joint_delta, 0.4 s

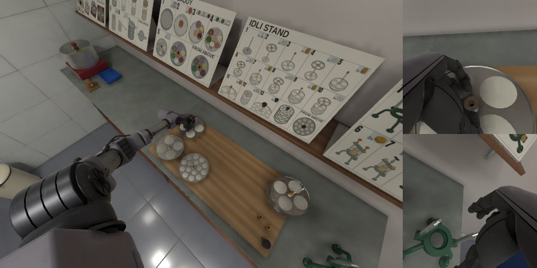R joints 21 3 116 -7 -100 0, 523 -318 283, 0 -13 -99, 99 -11 1, 96, tips 15 -12 123, 26 105 124, 5 106 125, -16 106 122, -40 102 103. L joints 3 42 65 59 -36 20, 474 586 29, 22 -41 -89, -80 -59 7, 18, tips 16 -23 108, 23 -69 109, 5 -43 74, -11 -40 66, -27 -38 59. Torso joints 550. Base. Head 56 57. Camera 199 58 850, 30 46 -84, 83 -55 0

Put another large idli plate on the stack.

R500501500501500500500t500500500 L508492483503505484501t499500501i500499501m500500500r500500500l500500501 B500500500
